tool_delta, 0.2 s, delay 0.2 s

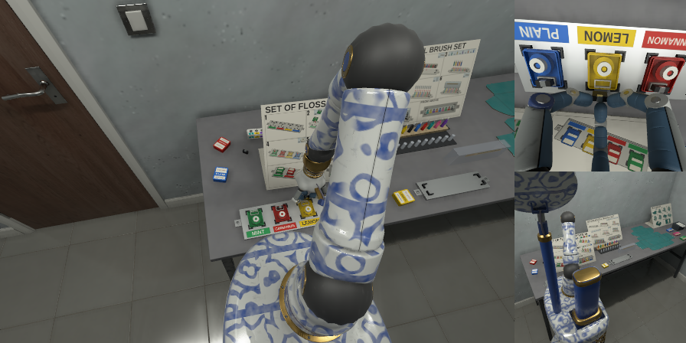R 162 760 406, 0 100 0, -97 0 26, 11, tips 0 -21 133, 16 10 133, -1 1 131. Base. Head -10 57. Camera 798, 0 83 55, 100 0 0

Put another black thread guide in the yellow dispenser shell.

R512500504500500496489t500503498i497495497m500500500 B500500500
